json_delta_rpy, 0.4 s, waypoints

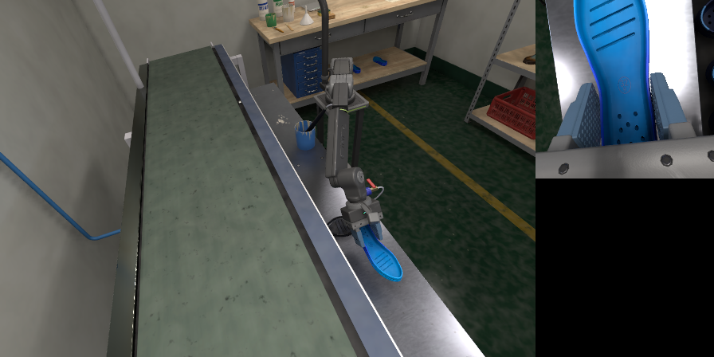R 256 666 89, -2 59 -81, 100 4 0, 47. Camera 566 1029 802, -11 -71 -70, -95 29 -14

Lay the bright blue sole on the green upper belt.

{"arm": {"position": {"x": 12.0, "y": -34.5, "z": 89.9}, "rotation": {"roll": 0.1, "pitch": 0.2, "yaw": -2.0}, "grip": 0.39}}
